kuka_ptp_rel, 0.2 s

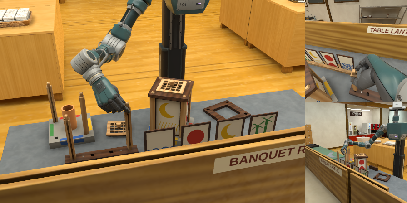R joints 23 35 16 73 69 -76 -8, 585 -377 206, 5 60 -80, 100 -4 4, 6, tips 15 30 124, 17 58 125, 6 44 68, -10 41 60, -21 41 54. Torso joints 789. Base. Camera 1522 -503 800, -83 20 -51, 23 97 0

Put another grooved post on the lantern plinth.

PTP_REL {A1 0.82, A2 0.88, A3 -0.07, A4 1.79, A5 0.02, A6 -1.51, A7 2.33}
GRIP(0.0)
SET_middle({middle_x 0.0, middle_y 0.0, middle_z -1.5})
SET_ring({ring_x 0.1, ring_y 0.6, ring_z -1.4})
SET_little({little_x -0.3, little_y 0.0, little_z -1.2})
